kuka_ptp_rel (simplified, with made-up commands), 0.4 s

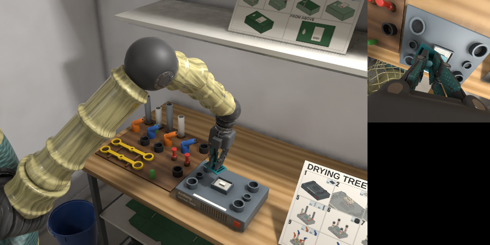R joints 150 29 -5 100 -23 -52 -5, 695 -465 168, -6 11 -99, 2 -99 -11, 13. Torso joints 595. Camera -210 -933 988, 70 47 -54, 56 -83 0

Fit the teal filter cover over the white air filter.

PTP_REL {A1 -2.91, A2 3.54, A3 0.45, A4 -2.03, A5 -4.16, A6 -0.67, A7 -10.03}
GRIP(7.6)
